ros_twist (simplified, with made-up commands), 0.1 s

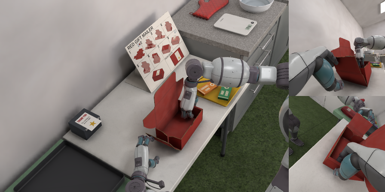R 609 -125 32, 2 -24 -97, -4 97 -24, 4, tips 20 42 153, 28 66 153, 6 67 152. L 619 204 90, 13 -81 -57, -62 39 -68, 66, tips 22 -14 153, 30 -101 154, 6 -102 154. Base. Camera 22 942 1338, 46 -56 -69, -81 -58 -8

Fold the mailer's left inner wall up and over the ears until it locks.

right_twist: {linear: {x: 0.004, y: -0.001, z: 0.002}, angular: {x: 0.00, y: 0.00, z: 0.00}}
right_gripper: {position: 0.000}
right_thumb: {thumb_x: 0.003, thumb_y: 0.008, thumb_z: -0.009}
right_index: {index_x: -0.005, index_y: 0.013, index_z: -0.002}
right_middle: {middle_x: 0.000, middle_y: 0.000, middle_z: 0.000}
left_twist: {linear: {x: 0.001, y: -0.008, z: 0.005}, angular: {x: -0.02, y: -0.07, z: 0.00}}
left_gripper: {position: 0.067}
left_thumb: {thumb_x: 0.000, thumb_y: 0.000, thumb_z: 0.000}
left_index: {index_x: 0.000, index_y: 0.000, index_z: 0.000}
left_middle: {middle_x: 0.000, middle_y: 0.000, middle_z: 0.000}
cmd_vel: {linear: {x: 0.000, y: 0.000}, angular: {z: 0.00}}
